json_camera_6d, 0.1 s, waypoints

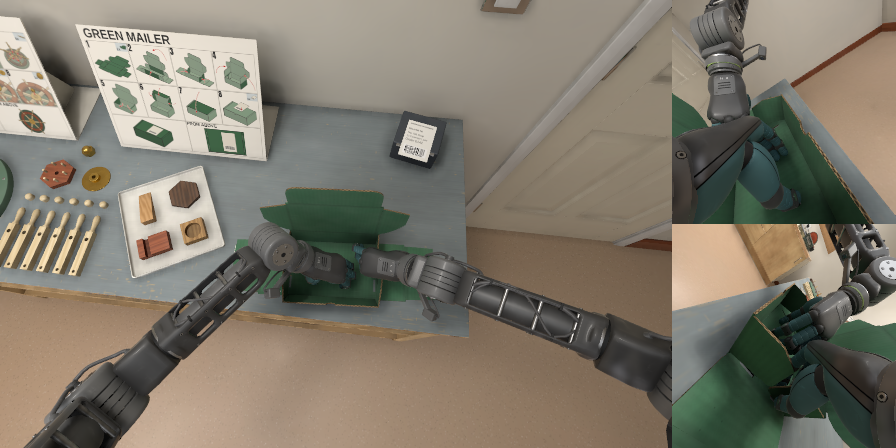R 92 85 796, 2 -12 99, -100 -8 1, 0, tips 15 37 124, 22 50 119, 4 50 114, -13 81 121. L -18 139 782, -2 40 92, -100 -6 0, 52, tips 15 -13 125, 21 -80 125, 4 -80 125, -12 -81 122. Base. Head 0 69. Camera 1617, 0 -36 -93
{"right": {"position": [0.092, 0.085, 0.796], "rotation": [-0.077, 0.989, 0.126, -0.997, -0.079, 0.014], "gripper": 0.000, "thumb": [0.015, 0.037, 0.124], "index": [0.022, 0.050, 0.119], "middle": [0.004, 0.050, 0.114], "ring": [-0.013, 0.081, 0.121]}, "left": {"position": [-0.018, 0.139, 0.782], "rotation": [-0.053, 0.914, -0.401, -0.998, -0.058, -0.001], "gripper": 0.052, "thumb": [0.015, -0.013, 0.125], "index": [0.021, -0.080, 0.125], "middle": [0.004, -0.080, 0.125], "ring": [-0.012, -0.081, 0.122]}, "base": [0.000, 0.000, 0.000], "head": [-0.001, 1.200]}

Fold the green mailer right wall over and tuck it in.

{"right": {"position": [0.094, 0.091, 0.801], "rotation": [-0.078, 0.991, 0.112, -0.997, -0.080, 0.011], "gripper": 0.000, "thumb": [0.023, 0.062, 0.113], "index": [0.020, 0.039, 0.113], "middle": [0.005, 0.041, 0.107], "ring": [-0.013, 0.080, 0.121]}, "left": {"position": [-0.019, 0.144, 0.793], "rotation": [-0.059, 0.912, -0.407, -0.997, -0.074, -0.021], "gripper": 0.061, "thumb": [0.015, -0.013, 0.125], "index": [0.022, -0.079, 0.124], "middle": [0.001, -0.100, 0.128], "ring": [-0.012, -0.081, 0.122]}, "base": [0.000, -0.001, 0.000], "head": [0.002, 1.199]}
